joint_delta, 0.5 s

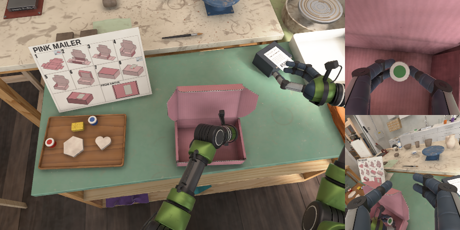R joints 30 21 99 90 -102 50, 651 -296 1219, 82 49 -30, 45 -87 -20, 40, tips 0 -29 145, 12 28 147, -12 28 147. L joints -33 22 68 31 -55 99, 604 -137 898, 40 -3 -92, -9 -100 0, 24, tips 0 17 143, 12 -22 146, -12 -25 145. Torso joints 732. Base. Camera 256 68 1828, 44 -3 -90, -12 -99 -3

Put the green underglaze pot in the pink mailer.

R500500499500500499499t500500499i500500500m500501500 L502504467515526477505t500504500i500497500m500497500 B500500500
